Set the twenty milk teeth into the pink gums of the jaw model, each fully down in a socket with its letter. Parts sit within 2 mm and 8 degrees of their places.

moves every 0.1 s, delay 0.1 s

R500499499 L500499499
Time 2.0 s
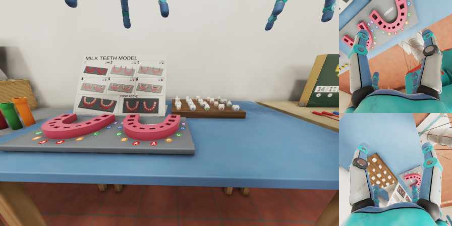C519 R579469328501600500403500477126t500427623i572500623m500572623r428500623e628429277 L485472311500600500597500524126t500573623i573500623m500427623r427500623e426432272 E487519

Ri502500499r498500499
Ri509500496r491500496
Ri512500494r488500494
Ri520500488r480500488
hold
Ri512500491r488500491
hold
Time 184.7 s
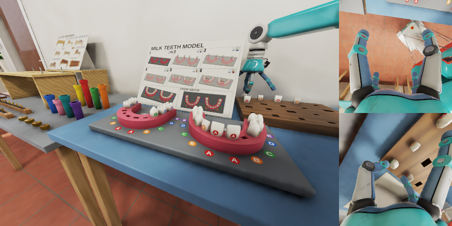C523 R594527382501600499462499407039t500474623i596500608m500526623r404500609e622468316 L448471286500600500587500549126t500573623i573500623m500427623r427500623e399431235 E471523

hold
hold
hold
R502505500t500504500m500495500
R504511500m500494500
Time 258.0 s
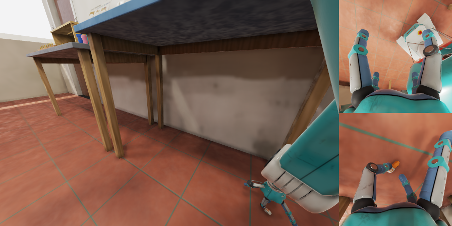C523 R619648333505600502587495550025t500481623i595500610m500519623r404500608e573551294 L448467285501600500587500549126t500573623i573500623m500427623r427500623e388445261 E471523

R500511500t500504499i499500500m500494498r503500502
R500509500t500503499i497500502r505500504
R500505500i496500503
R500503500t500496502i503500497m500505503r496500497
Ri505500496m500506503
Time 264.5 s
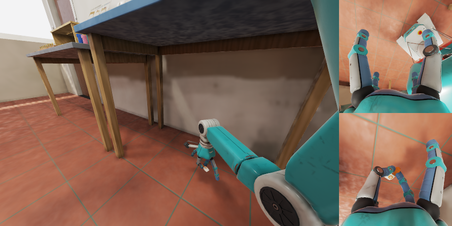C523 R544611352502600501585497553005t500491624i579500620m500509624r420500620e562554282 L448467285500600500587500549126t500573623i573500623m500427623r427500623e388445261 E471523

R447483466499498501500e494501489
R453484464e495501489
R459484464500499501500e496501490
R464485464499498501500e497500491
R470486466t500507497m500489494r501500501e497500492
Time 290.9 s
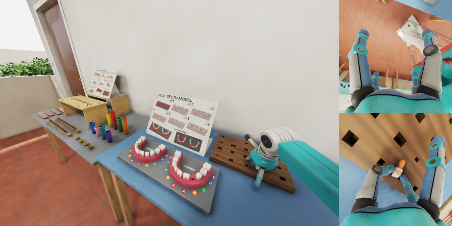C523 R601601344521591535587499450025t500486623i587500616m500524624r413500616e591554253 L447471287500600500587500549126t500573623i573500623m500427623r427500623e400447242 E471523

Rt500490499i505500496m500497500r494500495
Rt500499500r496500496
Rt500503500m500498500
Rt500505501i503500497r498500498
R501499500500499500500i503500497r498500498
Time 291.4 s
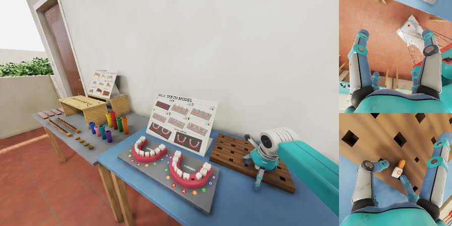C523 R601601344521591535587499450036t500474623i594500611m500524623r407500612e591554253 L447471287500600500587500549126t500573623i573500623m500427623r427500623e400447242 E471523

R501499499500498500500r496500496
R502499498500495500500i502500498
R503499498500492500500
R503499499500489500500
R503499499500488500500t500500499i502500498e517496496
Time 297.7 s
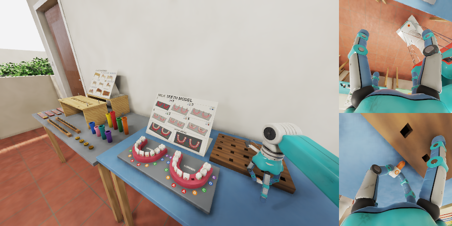C523 R594603328502600500587499450014t500486623i587500616m500514624r414500616e593553256 L447471287500600500587500549126t500573623i573500623m500427623r427500623e400447242 E471523

R502498504
R502497502
R502496501
R501495501m500492496
R501495502
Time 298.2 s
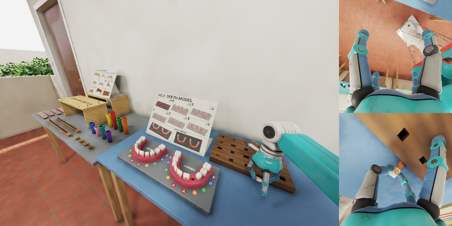C523 R594602330502600500587499450014t500486623i587500616m500514624r414500616e593553258 L447471287500600500587500549126t500573623i573500623m500427623r427500623e400447242 E471523

R502495503
R502495503
R502496503
R503496503
R503496503
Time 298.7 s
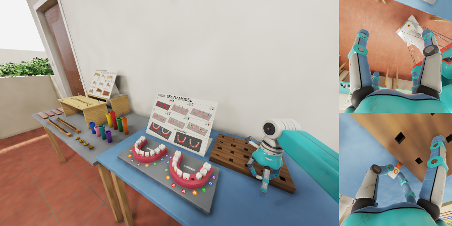C523 R595600332502600500586499450013t500486623i587500616m500513623r414500616e594553259 L447471287500600500587500549126t500573623i573500623m500427623r427500623e400447242 E471523

R503497503500500501500t500502499m500498499
R503498504
R502498504t500502502i510500492m500501503r490500493
R502497503
R502497503t500502501m500500502
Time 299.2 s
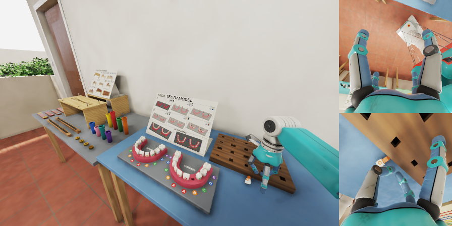C523 R597599334501600500586499450003t500491622i588500615m500508621r412500615e595552262 L447471287500600500587500549126t500573623i573500623m500427623r427500623e400447242 E471523

R502498502t500505500m500496501
R501499501t500505500i501500499m500495500
Rm500495500
Rt500504498i499500501m500494497
Rt500498500i501500499m500502500r499500499
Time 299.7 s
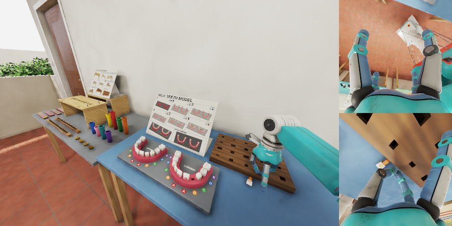C523 R597599335501600500586499450000t500495624i596500609m500506624r404500609e595552263 L447471287500600500587500549126t500573623i573500623m500427623r427500623e400447242 E471523

Rm500502500
Rt500498500r499500499
Rt500498500i501500499m500502500
Rt500498500i501500499
Rt500498500i501500499m500502500
Rt500498500i501500499
Rt500498500m500502500
Rt500498500
Rt500498500m500502500
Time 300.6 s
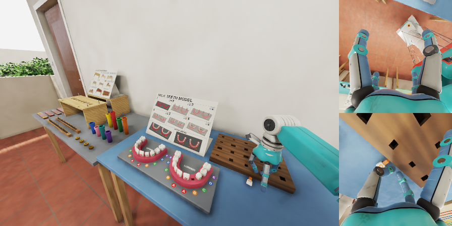C523 R597599335501600500586499450006t500490624i598500607m500510624r404500609e595552263 L447471287500600500587500549126t500573623i573500623m500427623r427500623e400447242 E471523

Rt500498500
Rt500498500m500502500
Rt500498500
Rt500498500m500502500
R498499499501501499500t500498500
R495499499502503498500t500498500m500502500
R492500498504505498500t500498500
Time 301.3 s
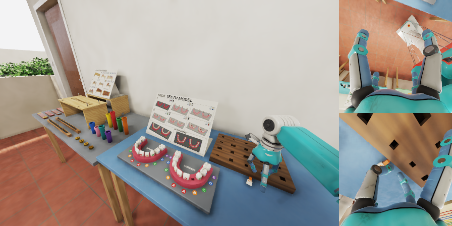C523 R596599335502600501586499449013t500486624i598500607m500513624r404500609e594552263 L447471287500600500587500549126t500573623i573500623m500427623r427500623e400447242 E471523

R490501498505507497500t500498500m500502500
R489501497504507496500t500498500
R489501498504507497500t500498500m500502500
R492504498504506498500t500498500
R496507499503504498500t500498500m500502500
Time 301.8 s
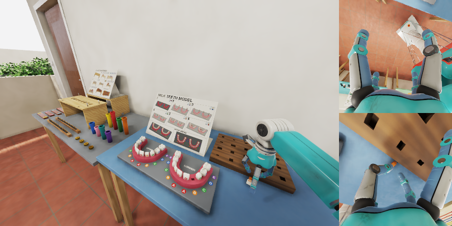C523 R591600334508599509579500438018t500483624i598500606m500515624r404500609e589554258 L447471287500600500587500549126t500573623i573500623m500427623r427500623e400447242 E471523

R499508499t500498500
R500508499t500498500m500502500
R500506499t500498500
R500503499t500498500m500502500
R500501500t500498500
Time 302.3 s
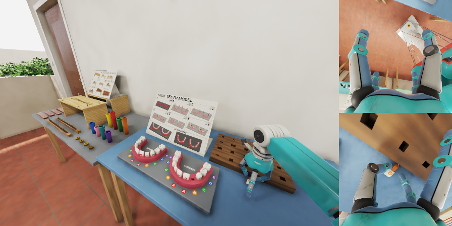C523 R590604334509599510577499436023t500480624i598500606m500517624r404500609e587555256 L447471287500600500587500549126t500573623i573500623m500427623r427500623e400447242 E471523

Rm500502500
hold
Rm500502500
hold
Rm500502500
hold
Rm500502500
hold
R500501499
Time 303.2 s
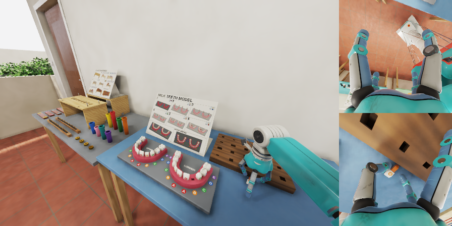C523 R590605334509599510577499436029t500479624i598500606m500521624r404500609e586555256 L447471287500600500587500549126t500573623i573500623m500427623r427500623e400447242 E471523

R500503499500500499500m500500499
R500505499
R500505499
R500504499
R501503499
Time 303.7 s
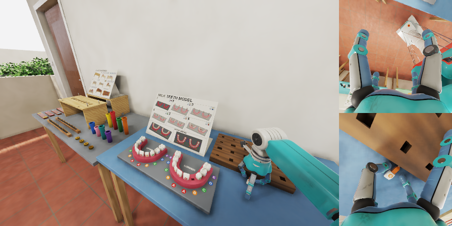C523 R590607334510599510577499436029t500479624i598500606m500521623r404500609e586555256 L447471287500600500587500549126t500573623i573500623m500427623r427500623e400447242 E471523

R501502500
hold
hold
Rt500499499
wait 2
Rt500502500m500498500
Rt500503500
R500499499
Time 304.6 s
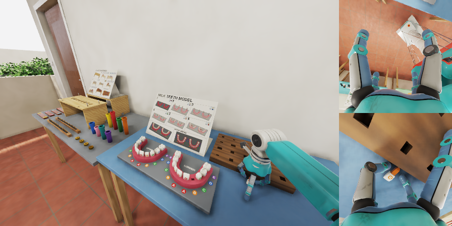C523 R590608334510599510577499437029t500478623i598500606m500521623r404500609e586555256 L447471287500600500587500549126t500573623i573500623m500427623r427500623e400447242 E471523

Rt500503500m500498500
Rt500503500
Rt500503500m500498500
Rt500503500
Rt500503500m500498500
Rt500503500
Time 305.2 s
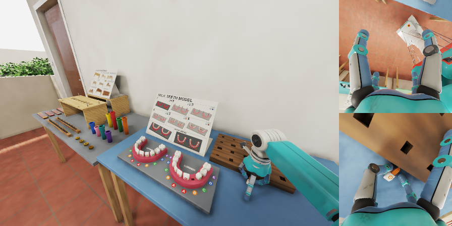C523 R590608334510599510577499437021t500484623i598500606m500518623r404500609e586555256 L447471287500600500587500549126t500573623i573500623m500427623r427500623e400447242 E471523

Rt500503500m500498500
Rt500503500
Rt500503500m500498500
Rt500503500
Rt500503500m500498500
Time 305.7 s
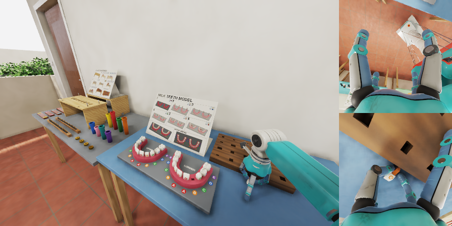C523 R590608334510599510577499437014t500488623i598500606m500516623r404500609e586555256 L447471287500600500587500549126t500573623i573500623m500427623r427500623e400447242 E471523

Rt500503500
Rt500503500m500498500
Rt500503499
Rt500504499
Rm500498500
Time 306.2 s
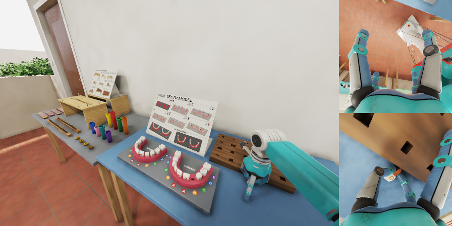C523 R590608334510599510577499437008t500492623i598500606m500514623r404500609e586555256 L447471287500600500587500549126t500573623i573500623m500427623r427500623e400447242 E471523

hold
Rt500503499
Rt500504499
hold
R500497499t500505498
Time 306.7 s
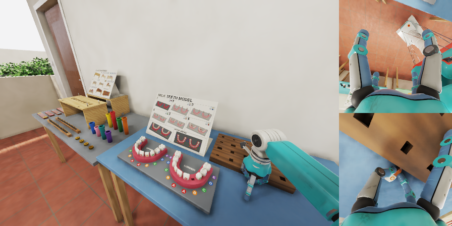C523 R590608334510599510577499437007t500494623i598500606m500515624r404500609e586555256 L447471287500600500587500549126t500573623i573500623m500427623r427500623e400447242 E471523

R500495499
R500492498
R500489498
R499487499
R500485499
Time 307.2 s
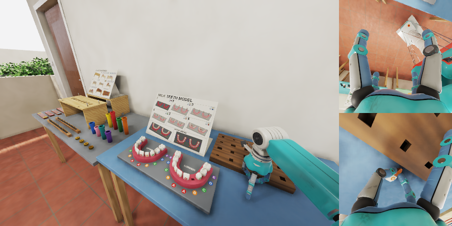C523 R590605334510599510577499437007t500496623i598500606m500516625r404500609e586555256 L447471287500600500587500549126t500573623i573500623m500427623r427500623e400447242 E471523

R500485499e505499501
R500486500
R500490500
R500493500
R500496499
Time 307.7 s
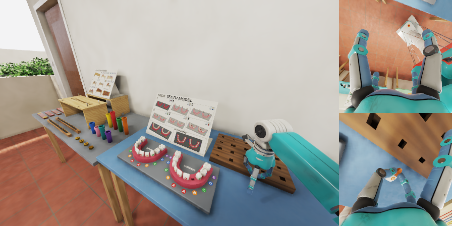C523 R590599333510599510577499436007t500496623i598500606m500516625r404500609e587554256 L447471287500600500587500549126t500573623i573500623m500427623r427500623e400447242 E471523

hold
hold
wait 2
R501496500500496500500
R502494500500491500500
R504494501500486499500
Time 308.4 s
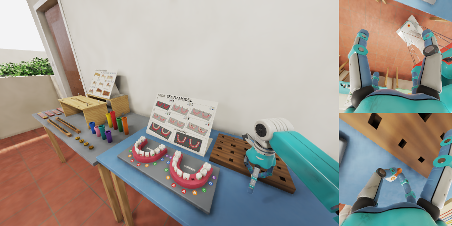C523 R590598333510599510579499438007t500496623i598500606m500516625r404500609e588554256 L447471287500600500587500549126t500573623i573500623m500427623r427500623e400447242 E471523

R505495501500483498500
R506496501500482499500
R507496502501482499500
R508497502501482499500
R509498502500482499500
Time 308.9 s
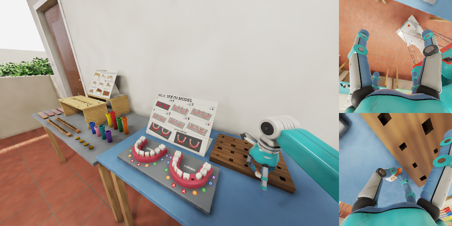C523 R593596334509599514594497465007t500496623i598500606m500516625r404500609e595553256 L447471287500600500587500549126t500573623i573500623m500427623r427500623e400447242 E471523

R510499503500482499500
R510499503500482499500
R511499503500482499500e521492501
R511498503501482498500
R512498503501482498500
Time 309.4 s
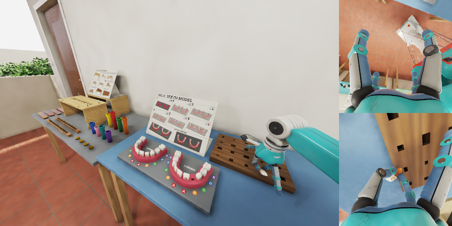C523 R598596336506599516600494500007t500496623i598500606m500516625r404500609e605549256 L447471287500600500587500549126t500573623i573500623m500427623r427500623e400447242 E471523

R512499503500482499500
R512499504500482499500
R512498504500482499500
R512499504500482499500
R511499503501482499500
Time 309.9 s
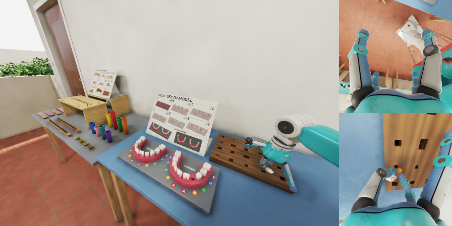C523 R604595338503598517594491534006t500496623i598500606m500516625r404500609e615544258 L447471287500600500587500549126t500573623i573500623m500427623r427500623e400447242 E471523

R511499503501482498500
R511498503500482498500
R510498503500482499500
R509499503500482499500
R508499502500482499500
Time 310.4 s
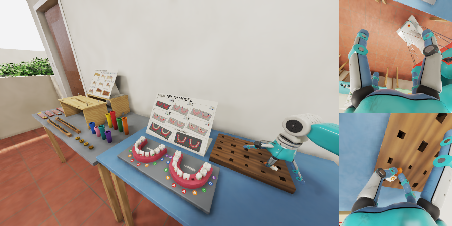C523 R610595341499598518576489565006t500496623i598500606m500516625r404500609e622539260 L447471287500600500587500549126t500573623i573500623m500427623r427500623e400447242 E471523

R507499502500482499500
R506501502501484499500
R505503501501487499500
R503505501500491499500
R502506500500494499500
